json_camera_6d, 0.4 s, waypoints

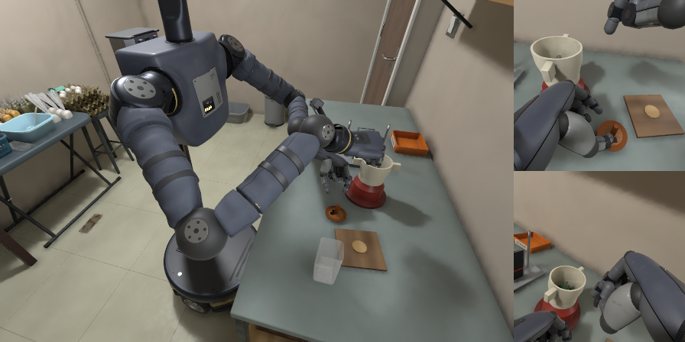R 293 -37 655, 36 45 82, 93 -27 -26, 0, tips 21 44 80, 18 47 124, 6 44 74, -10 40 66, -22 39 60. L 247 56 749, 5 100 -4, -100 4 -4, 21, tips 15 -22 124, 15 -72 125, 6 -43 74, -10 -40 66, -22 -39 60. Base. Camera 1428, -2 -77 -64
{"right": {"position": [0.293, -0.037, 0.655], "rotation": [-0.105, -0.851, 0.515, 0.926, -0.272, -0.261], "gripper": 0.000, "thumb": [0.021, 0.044, 0.080], "index": [0.018, 0.047, 0.124], "middle": [0.006, 0.044, 0.074], "ring": [-0.010, 0.040, 0.066], "little": [-0.022, 0.039, 0.060]}, "left": {"position": [0.247, 0.056, 0.749], "rotation": [0.033, -0.041, -0.999, -0.998, 0.045, -0.035], "gripper": 0.021, "thumb": [0.015, -0.022, 0.124], "index": [0.015, -0.072, 0.125], "middle": [0.006, -0.043, 0.074], "ring": [-0.010, -0.040, 0.066], "little": [-0.022, -0.039, 0.060]}, "base": [0.000, 0.000, 0.000]}

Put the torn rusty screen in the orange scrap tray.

{"right": {"position": [0.292, -0.038, 0.654], "rotation": [-0.105, -0.851, 0.515, 0.926, -0.272, -0.261], "gripper": 0.000, "thumb": [0.021, 0.044, 0.080], "index": [0.018, 0.048, 0.125], "middle": [0.006, 0.043, 0.074], "ring": [-0.010, 0.040, 0.067], "little": [-0.022, 0.038, 0.060]}, "left": {"position": [0.247, 0.072, 0.750], "rotation": [0.033, -0.041, -0.999, -0.998, 0.045, -0.035], "gripper": 0.014, "thumb": [0.015, -0.027, 0.124], "index": [0.015, -0.066, 0.125], "middle": [0.006, -0.043, 0.074], "ring": [-0.010, -0.040, 0.066], "little": [-0.021, -0.039, 0.060]}, "base": [0.000, 0.000, -0.001]}
